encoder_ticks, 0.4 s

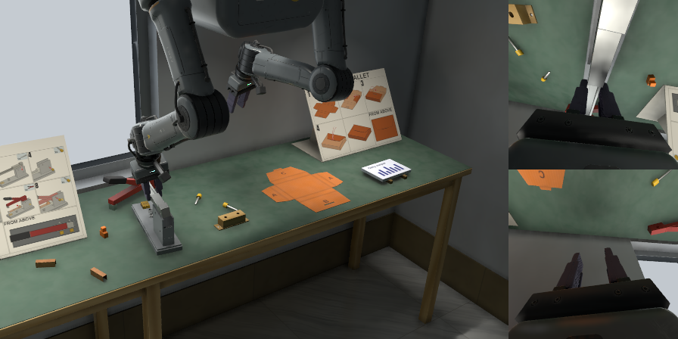R joints -27 -5 -11 122 40 -70 -45, 336 -222 268, 37 -3 -93, -16 98 -9, 42. L joints -39 1 -2 105 -17 -52 4, 205 176 122, 21 -19 -96, 24 96 -14, 24. Torso joints 677. Base. Camera -1145 941 970, 68 -58 -45, -63 -77 4
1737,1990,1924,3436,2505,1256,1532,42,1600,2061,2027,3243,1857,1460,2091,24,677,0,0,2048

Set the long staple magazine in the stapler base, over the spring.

1737,1990,1924,3436,2505,1256,1532,43,1612,2109,1879,3214,2143,1484,1972,0,677,0,0,2048
